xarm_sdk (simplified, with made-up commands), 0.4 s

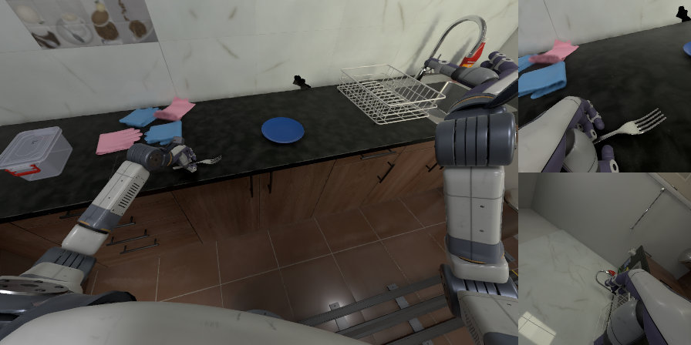R 596 -299 1284, 97 22 9, 22 -97 4, 96, tips 15 -12 123, 21 106 124, 4 106 125, -13 107 122, -28 104 102. L 594 361 866, 20 -44 -88, -91 -42 1, 15, tips 17 -26 107, 17 -68 108, 6 -43 74, -10 -40 66, -22 -39 60. Base. Camera 126 14 1423, 64 12 -76, 19 -98 0
right.set_servo_cartesian([596.1, -299.0, 1284.3, 23.6, -84.6, 169.3])
right.set_gripper_position(850)
right.move_thumb(14.9, -12.0, 123.1)
right.move_index(21.1, 105.6, 124.2)
right.move_middle(3.9, 106.3, 125.3)
right.move_ring(-12.6, 106.7, 121.6)
right.move_little(-28.2, 104.4, 102.2)
left.set_servo_cartesian([594.5, 361.4, 866.0, 179.4, -28.9, -64.9])
left.set_gripper_position(129)
left.move_thumb(16.9, -25.9, 106.7)
left.move_index(17.3, -67.7, 107.6)
left.move_middle(6.0, -43.1, 74.4)
left.move_ring(-10.1, -40.3, 66.3)
left.move_little(-21.7, -39.2, 59.9)
base.move(0.0, 0.0, 0.0)

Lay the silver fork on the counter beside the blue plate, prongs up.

right.set_servo_cartesian([596.1, -299.0, 1284.3, 23.5, -84.6, 169.4])
left.set_servo_cartesian([598.7, 363.7, 856.1, 179.4, -28.9, -64.9])
left.move_thumb(17.0, -25.8, 106.7)
left.move_index(16.6, -67.6, 107.7)
left.move_middle(6.0, -43.2, 74.6)
left.move_ring(-10.2, -40.2, 65.4)
left.move_little(-21.4, -39.3, 60.0)
base.move(0.1, -0.1, 0.0)
